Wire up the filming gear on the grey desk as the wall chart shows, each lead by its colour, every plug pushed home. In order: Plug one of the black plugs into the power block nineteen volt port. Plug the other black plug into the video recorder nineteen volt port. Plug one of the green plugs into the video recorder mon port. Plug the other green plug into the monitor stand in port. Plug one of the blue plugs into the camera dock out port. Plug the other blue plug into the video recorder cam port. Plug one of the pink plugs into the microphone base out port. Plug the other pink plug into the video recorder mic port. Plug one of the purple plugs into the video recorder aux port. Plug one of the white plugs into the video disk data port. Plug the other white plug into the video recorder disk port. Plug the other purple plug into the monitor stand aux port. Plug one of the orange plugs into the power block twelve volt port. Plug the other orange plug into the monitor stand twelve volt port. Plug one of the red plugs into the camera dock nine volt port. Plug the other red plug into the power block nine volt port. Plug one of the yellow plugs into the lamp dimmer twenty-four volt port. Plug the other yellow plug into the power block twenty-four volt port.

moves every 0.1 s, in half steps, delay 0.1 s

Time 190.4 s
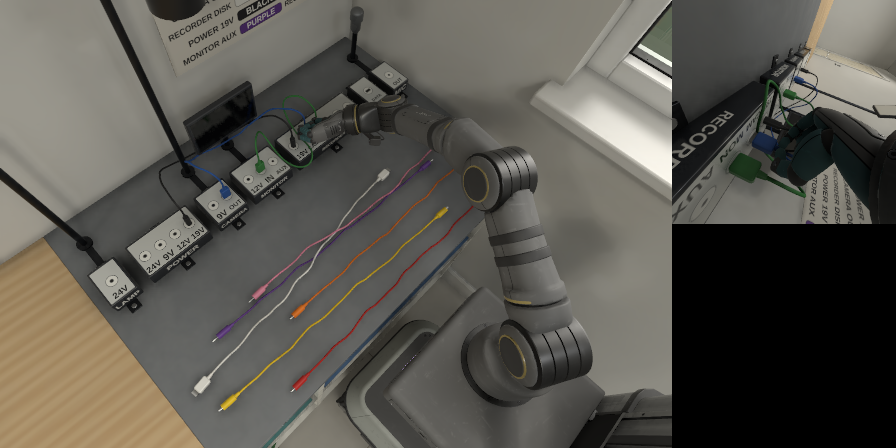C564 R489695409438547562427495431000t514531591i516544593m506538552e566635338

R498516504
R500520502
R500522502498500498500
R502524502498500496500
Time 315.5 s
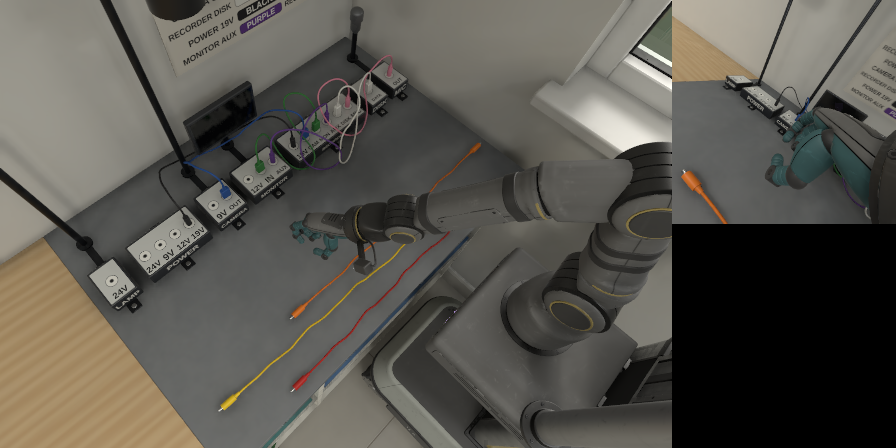C564 R494685328467592480419483557012t515522590i515556592m505537562e591597310

R512562429462524499500
R510572445470520500500
R507570466480514500500
R503558484
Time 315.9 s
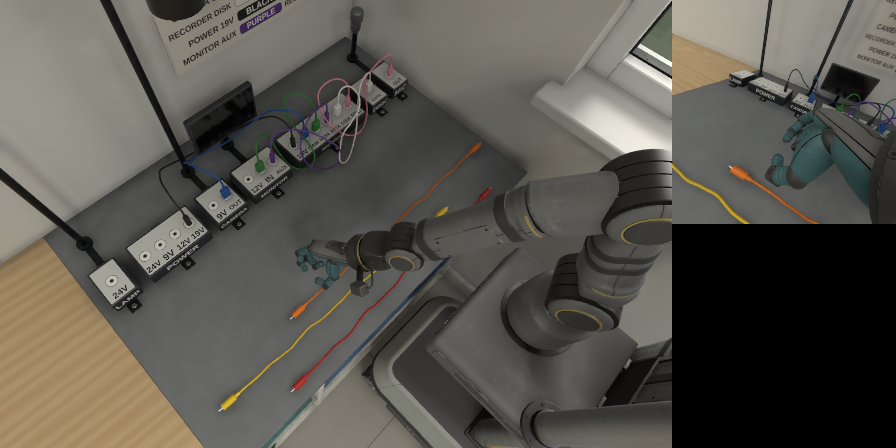C564 R496693316463586465428497569012t515522590i515556592m505537562e588598309

R502538494
hold
hold
hold
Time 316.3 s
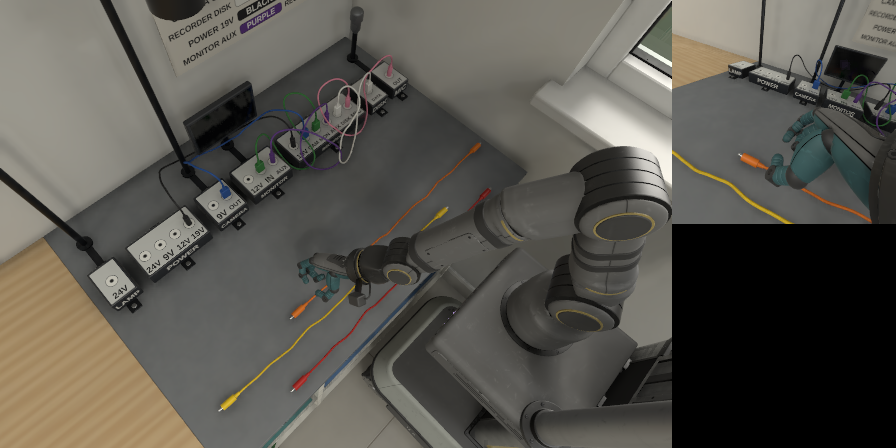C564 R496700314462585463430500572012t515522590i515556592m505537562e582600311

R500500502
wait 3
R496508496
R491518489
R485532481502498498500
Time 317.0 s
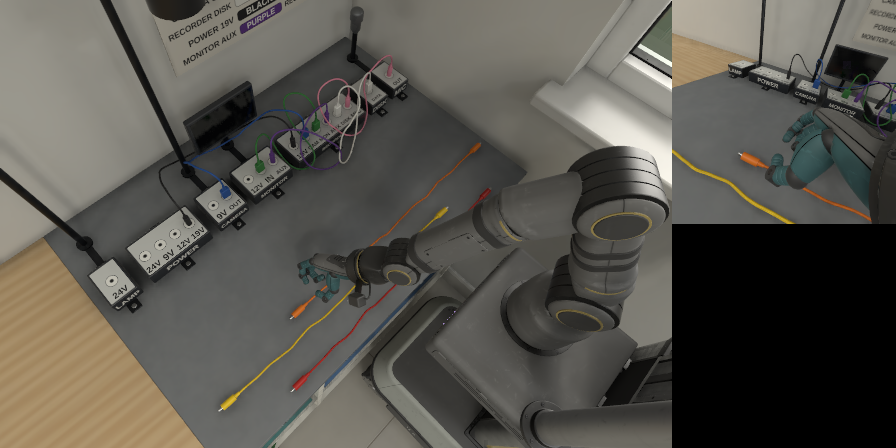C564 R496700314462585463430500572012t515522590i515556592m505537562e582601311

R480540474
R480546472
R480546474
R483542481
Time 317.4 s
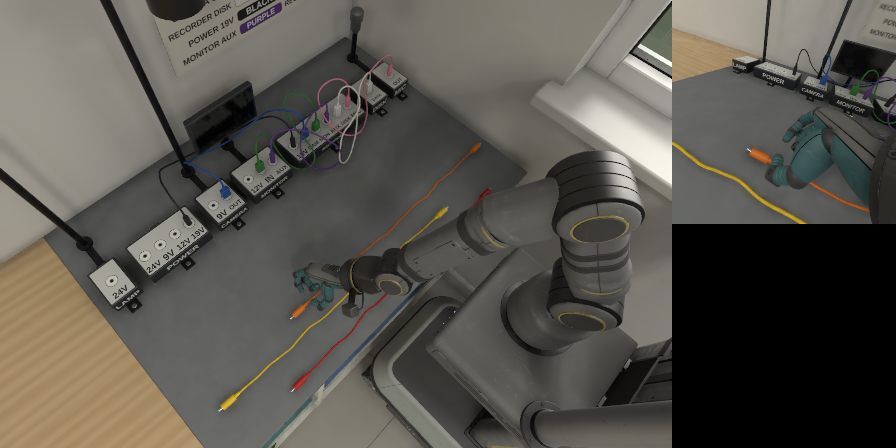C564 R493706310463585463430500571012t515522590i515556592m505537562e576603312

R487538485
R493530491
R496524496
hold
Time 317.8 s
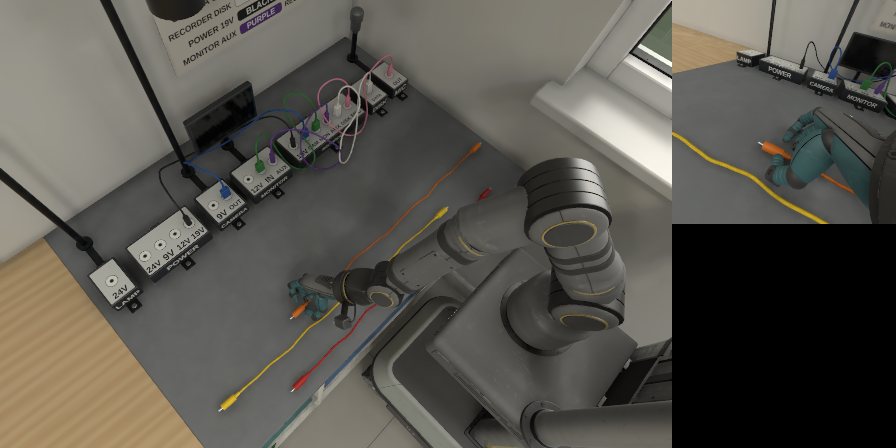C564 R491712307463585463430500571012t515522590i515556592m505537562e570607312

R500508502
hold
hold
hold
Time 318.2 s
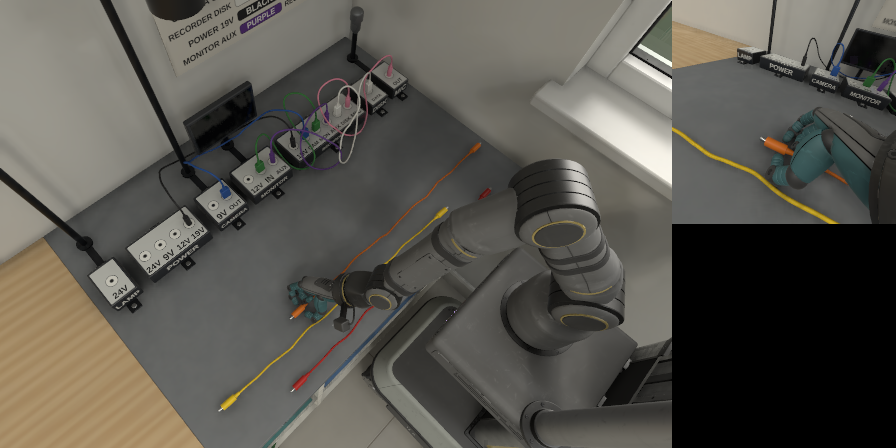C564 R491714307463585463430500571012t515522590i515556592m505537562e568608312

hold
Rt500505500i500495500
hold
Ri500495500
Ri500495500
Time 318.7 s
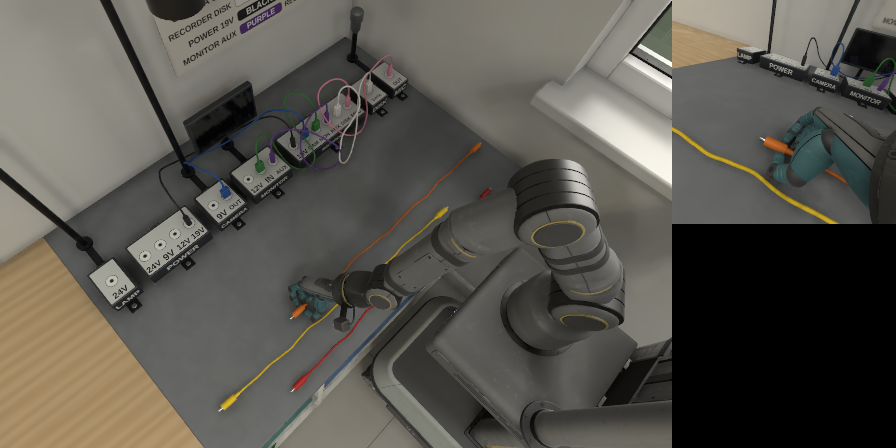C564 R491714307463585463430500571006t515526591i515553592m505537562e568608312

Ri501495500
Rt500501500i501495500
Rt500498499i500499499
Rt500501498i500498498m500500499
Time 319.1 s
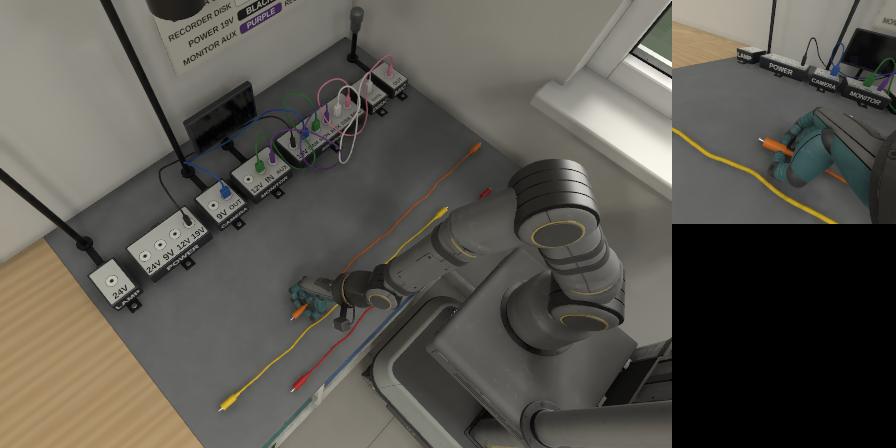C564 R491714307463585463430500571003t514527591i516548592m505537562e568608312

Rt500503498i500498498m500500497
Rt501504499i501497499
R500494502m500500497
R500490502i501496499m500500497
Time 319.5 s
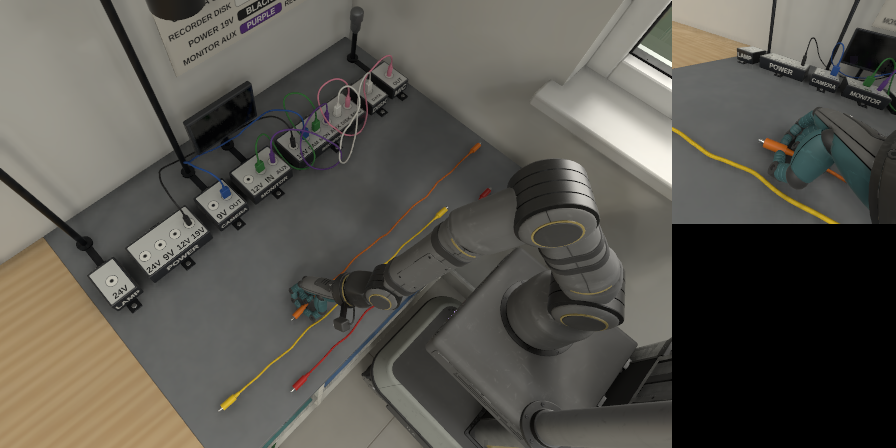C564 R491714307463585463430500571003t515527590i516548591m505537560e568608312

R500478502t500504499
R502466500m500500497
R502446500
R502420502
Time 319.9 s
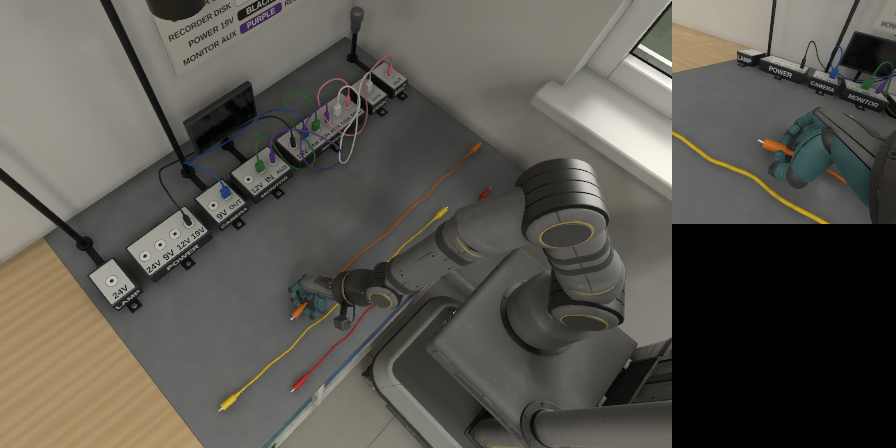C564 R491711307463585463430500571002t514527590i516548592m505537557e570607312

R500406502t501504499i500496498m500501498
R500406502
R500422500
R500446500
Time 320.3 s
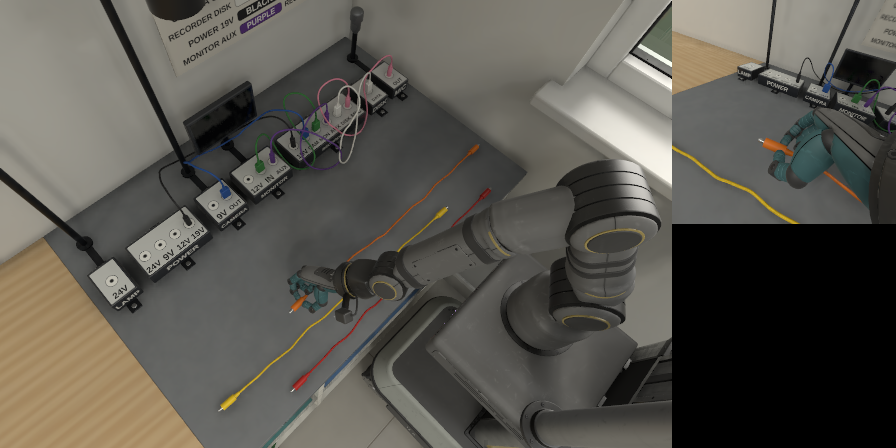C564 R491698307463585463430500571003t515527590i515548592m505538554e579601308

R500468502
R500484502
hold
hold
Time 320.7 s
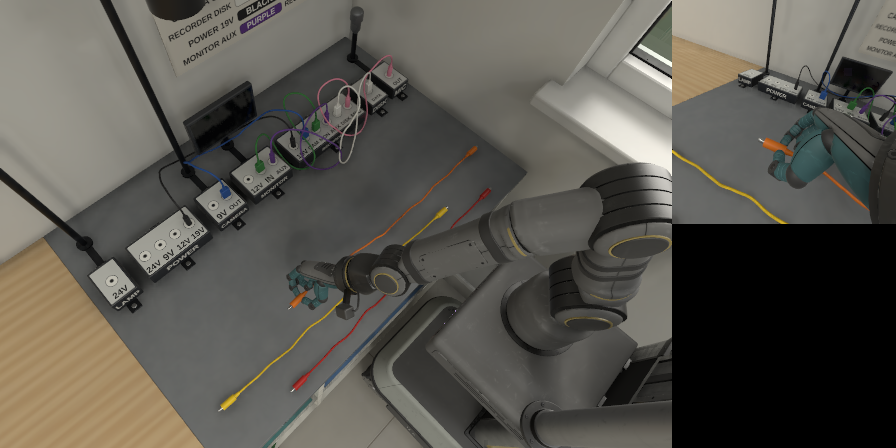C564 R491693307463585463430500571003t515527590i515548592m505538554e584599305

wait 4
R502500504
hold
hold
hold
